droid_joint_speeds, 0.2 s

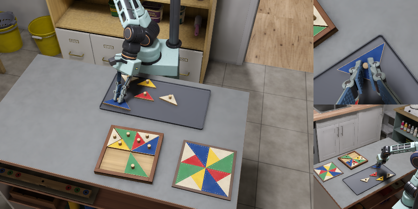R joints 105 25 117 128 127 -52 70, 444 -80 44, 41 -24 -88, -50 -87 1, 11. Torso joints 138. Camera 1375 163 1074, -66 -6 -75, -8 100 -1

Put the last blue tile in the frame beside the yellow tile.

[0.07, 0.08, 0.17, -0.18, 0.12, -0.22, -0.19, 1.00, -0.003]
